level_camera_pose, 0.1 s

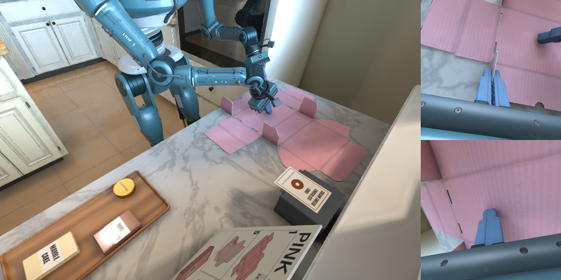R 242 495 688, 46 85 26, -62 52 -59, 0. L 247 453 853, 40 78 -47, -76 0 -65, 2. Base. Camera 511, 1 69 72, 100 -1 0
R560624422546585526438552441000 L562613463540578453424500435002 B500500500

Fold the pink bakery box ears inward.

R560625422545585526437551441000 L566612459532588464425501434004
